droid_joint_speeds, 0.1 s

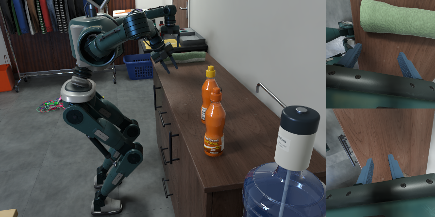R joints 129 51 -121 139 -102 70 -2, 390 -180 922, 46 0 -89, 89 0 46, 34. L joints 93 50 -80 102 96 -102 -45, 452 228 935, -2 0 -100, 99 -15 -2, 84. Torso joints 290. Base. Camera 165 -1515 1374, 11 89 -44, 99 -15 -4

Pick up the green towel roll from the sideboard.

[-0.01, 0.00, 0.00, -0.01, -0.01, 0.00, 0.00, 0.69, -0.11, -0.09, -0.03, -0.57, -0.18, 0.10, 1.26, 0.00, 0.002, 0.000, 0.000, 0.00]
